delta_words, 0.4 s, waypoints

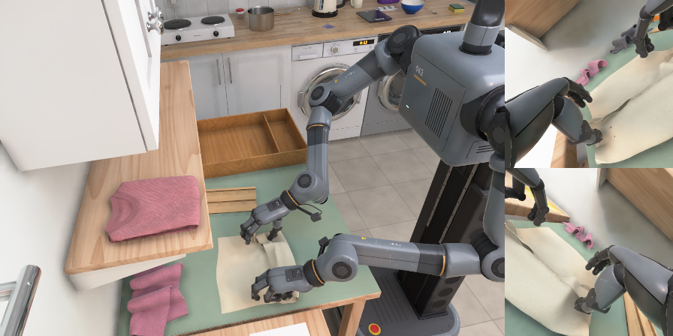R -19 848 685, -33 94 -10, -89 -35 -30, 62, tips 17 8 123, 27 86 125, 6 86 125, -13 40 67. L 11 849 498, -33 94 -1, 94 33 6, 59, tips 16 -9 123, 27 -84 125, 6 -84 125, -13 -41 67. Base. Camera 1699, -3 64 77, 100 5 0

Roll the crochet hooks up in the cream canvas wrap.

R left 6 up 4 near 1 open 1t500500500i500500500m500500499r500500500 L left 5 up 5 near 1 cw 1 open 1t501501500i500501500m500500500r500500500 B500500500
